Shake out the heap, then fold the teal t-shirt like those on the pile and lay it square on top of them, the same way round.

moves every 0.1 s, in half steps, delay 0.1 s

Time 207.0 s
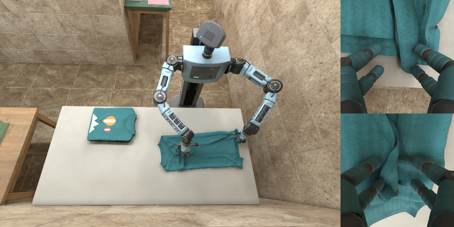C566 R533794298499594466506466406041t518471632i519528631m481528631r481472631e488727378 L642799330500600500494500600040t518528631i519472631m481472631r481528631e676715393

R500494494497500500500t500511497i500483496m500483496r500517496 L499494493t500488497i500520495m500520495r500481495
R500494484t500499500i500503500m500503500r500497500 L500496484i500515496m500515496r500485497
R500494479497500500500 L500496476t500494499i500508498m500507498r500492499
R500494476496500498500i500510502r500490502 L499496472i500501501m500501501r500499501
R500496476494500500500 L501496470t500500502i500498502m500498502r500502502
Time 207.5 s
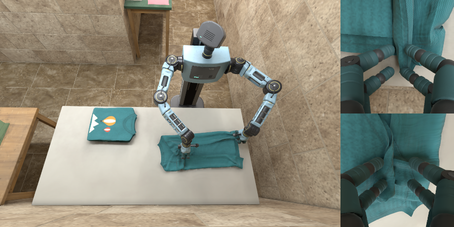C566 R533792295500594465506465406037t518473631i519526631m481526631r481474630e490727377 L642798327500600500494500600012t518517629i519489628m481488628r481512628e674715391

R500496476 L499496472t500509502i500486503m500487503r500513503
R500496476496502501500 L501496473t500511502i500484503m500484503r500515503
R500494476494502500500 L501496473
R502494477494500500500 L502494472
R500492479494500500500 L501492473r500503500
